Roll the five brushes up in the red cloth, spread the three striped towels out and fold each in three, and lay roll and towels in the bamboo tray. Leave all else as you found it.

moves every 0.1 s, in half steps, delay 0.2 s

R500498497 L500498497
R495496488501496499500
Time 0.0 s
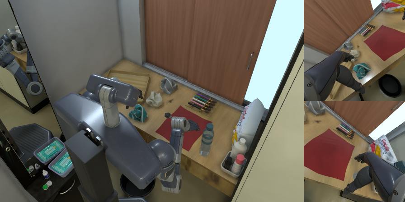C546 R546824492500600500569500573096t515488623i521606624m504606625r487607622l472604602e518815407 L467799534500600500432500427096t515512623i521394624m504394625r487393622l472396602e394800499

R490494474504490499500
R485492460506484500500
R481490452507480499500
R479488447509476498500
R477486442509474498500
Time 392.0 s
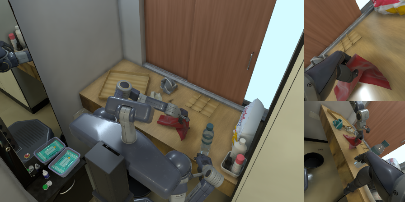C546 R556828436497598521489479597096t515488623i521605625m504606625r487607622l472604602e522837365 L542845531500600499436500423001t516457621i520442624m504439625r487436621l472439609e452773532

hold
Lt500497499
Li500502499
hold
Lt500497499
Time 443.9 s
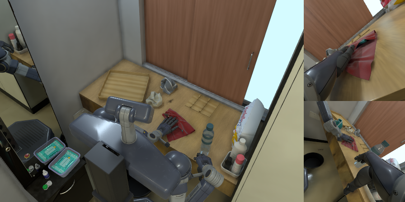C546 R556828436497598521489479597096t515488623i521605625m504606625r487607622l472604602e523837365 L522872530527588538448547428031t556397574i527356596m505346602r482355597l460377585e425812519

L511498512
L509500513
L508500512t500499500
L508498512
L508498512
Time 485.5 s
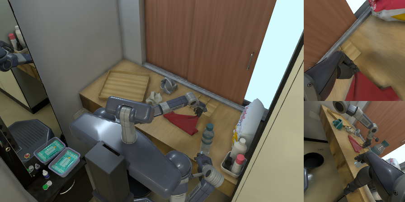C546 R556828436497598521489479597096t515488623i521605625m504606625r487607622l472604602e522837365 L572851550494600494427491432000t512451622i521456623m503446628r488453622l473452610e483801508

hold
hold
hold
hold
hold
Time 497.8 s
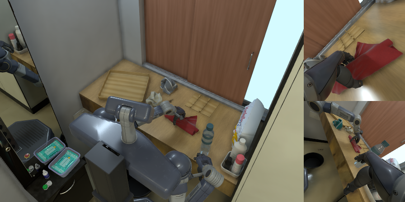C546 R556828436497598521489479597096t515488623i521605625m504606625r487607622l472604602e522837365 L538858546501600501430501429069t515494625i521410626m504410625r488412621l472412609e447828503

hold
hold
hold
Lt501490500
hold
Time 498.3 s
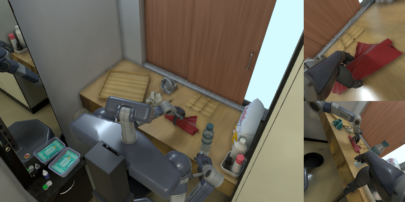C546 R556828436497598521489479597096t515488623i521605625m504606625r487607622l472604602e522837365 L538858546501600501430501429069t515494625i521410626m504410625r488412621l472412609e447828503

Li500506500
hold
Lt500492499i500506500m500505500r500502500l500504500
Lt500492499i500507500m500506500l500506500
Li500508499m500507499l500506500
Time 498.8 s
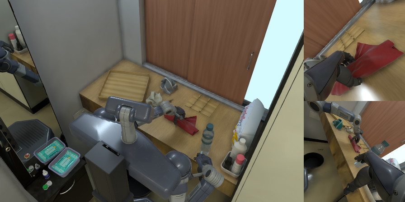C546 R556828436497598521489479597096t515488623i521605625m504606625r487607622l472604602e522837365 L538858546501600501430501429058t516486625i521415626m504412625r488413621l472413609e447828503

Lt500492498i500508499m500506499r500502500l500504500
Lt500492498i500507499m500506499l500506500
Lt500493499i500506500m500506500l500506500
Li500506500r500502500l500505500
Lt500495500m500504501l500503500
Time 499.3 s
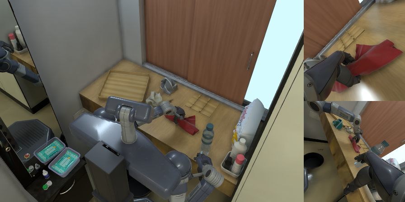C546 R556828436497598521489479597096t515488623i521605625m504606625r487607622l472604602e522837365 L538858546501600501430501429040t516477623i521423625m504422624r488416621l472422609e447828503

Lt500497500m500503500l500503500
Lt500499500i500503500l500504500
Lt499500500m500502500l500504500
Lt500501500i500501500
Ll501502500
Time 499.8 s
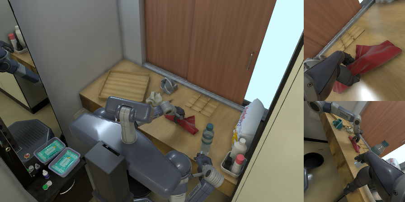C546 R556828436497598521489479597096t515488623i521605625m504606625r487607622l472604602e522837365 L538858546501600501430501429033t516475624i521428625m504427625r488418621l472428609e447828503

Lt500501500l501502500
hold
Ll500501500
Lt500501500
hold
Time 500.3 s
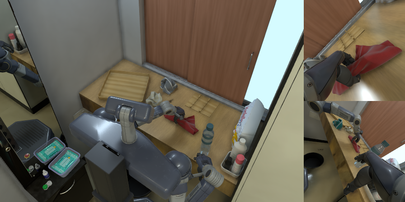C546 R556828436497598521489479597096t515488623i521605625m504606625r487607622l472604602e522837365 L538858546501600501430501429034t515477624i521428625m504428625r488418621l473430609e447828503

hold
hold
hold
Lt500501500i500499500m500499500r500502500l500498500
Lt500502500i500498500m500498500r500505500l500495500
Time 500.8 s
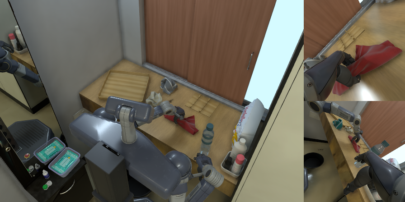C546 R556828436497598521489479597096t515488623i521605625m504606625r487607622l472604602e522837365 L538858546501600501430501429035t515478624i521428625m504428625r488418621l472431609e447828503

Lr500507500l500493500
hold
Li500499500l500497500
hold
hold
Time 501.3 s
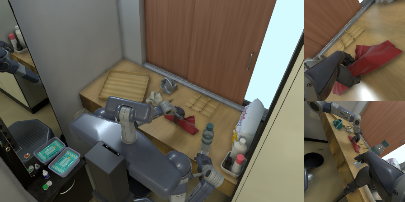C546 R556828436497598521489479597096t515488623i521605625m504606625r487607622l472604602e522837365 L538858546501600501430501429039t515480624i521426625m504426625r488425621l472424609e447828503

hold
hold
hold
hold
hold
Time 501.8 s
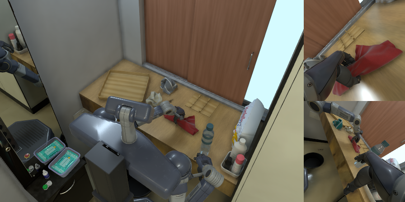C546 R556828436497598521489479597096t515488623i521605625m504606625r487607622l472604602e522837365 L538858546501600501430501429039t515480624i521426625m504426625r488425621l472423609e447828503

Lt500496500i500504500m500505500r500505500l500505500
Lt500491500i500510500r500510500
Lr500505500l500505500
Lt500497500i500505500m500505500r500505500l500505500
Lt500497500i500503500m500505500r500503500l500505500
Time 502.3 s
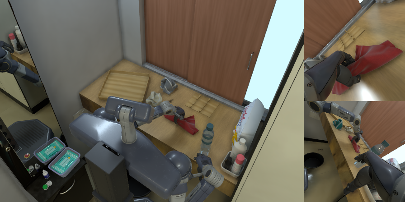C546 R556828436497598521489479597096t515488623i521605625m504606625r487607622l472604602e522837365 L538858546501600501430501429031t515476624i521431625m504430625r488431622l472428609e447828503

Lt500497500i500503500
Lt500496500
Lt500496499i500504499r500506500l500506500
Lt501489497i500507498m500503499r500506500
Lt501482495i500511497m500505498r500506500
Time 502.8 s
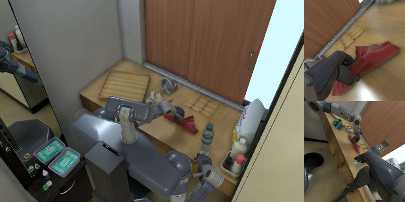C546 R556828436497598521489479597096t515488623i521605625m504606625r487607622l472604602e522837365 L538858546501600501430501429026t515475625i521434626m504435625r488435622l472434609e447828503

Lt501481495
Lt501485496m500503499
L499508499499500501500t500493499i499506499m500501500r500503499
Lt500496500i499504499l501501500
Li499503499
